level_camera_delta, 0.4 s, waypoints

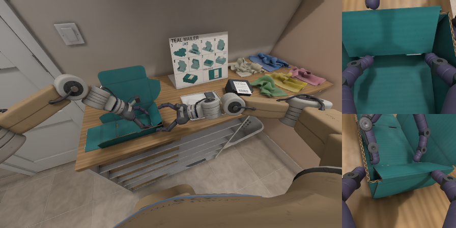R -53 420 338, -89 43 15, 2 -29 96, 95, tips 0 -56 146, 0 56 147. L -113 440 344, 59 78 20, 33 0 -95, 74, tips 0 46 146, 0 -45 147. Base. Camera 481, 0 76 65, 100 0 0

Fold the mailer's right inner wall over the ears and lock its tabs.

R497512504475498492499t500500500i500500500 L500501502500500500499t500501500i500500500 B500500500
